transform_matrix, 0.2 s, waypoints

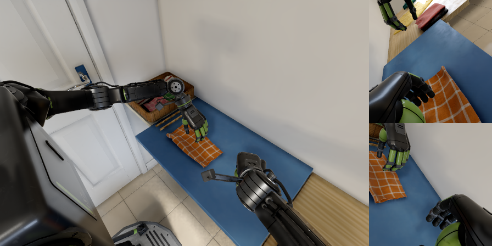R 460 -154 136, 12 7 -99, 84 53 14, 42, tips 15 19 125, 21 76 126, 4 76 125, -12 76 121, -28 77 109. L 503 108 66, 0 0 -100, -3 100 0, 46, tips 15 -16 124, 21 -78 125, 4 -77 125, -13 -77 122, -27 -80 109. Base. Camera 162 -265 669, 44 54 -72, 75 -66 -4
right matrix: -0.535 0.836 0.122 0.460 0.845 0.530 0.071 -0.154 -0.005 0.141 -0.990 0.136; gripper: 0.042; thumb: 0.015 0.019 0.125; index: 0.021 0.076 0.126; middle: 0.004 0.076 0.125; ring: -0.012 0.076 0.121; little: -0.028 0.077 0.109
left matrix: -0.999 -0.032 -0.002 0.503 -0.032 0.999 0.001 0.108 0.002 0.001 -1.000 0.066; gripper: 0.046; thumb: 0.015 -0.016 0.124; index: 0.021 -0.078 0.125; middle: 0.004 -0.077 0.125; ring: -0.013 -0.077 0.122; little: -0.027 -0.080 0.109
base: 0.000 0.000 0.000

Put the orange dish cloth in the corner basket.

right ring: -0.012 0.075 0.121; little: -0.028 0.078 0.109
left matrix: -1.000 -0.023 -0.003 0.505 -0.023 1.000 0.001 0.109 0.003 0.001 -1.000 0.053
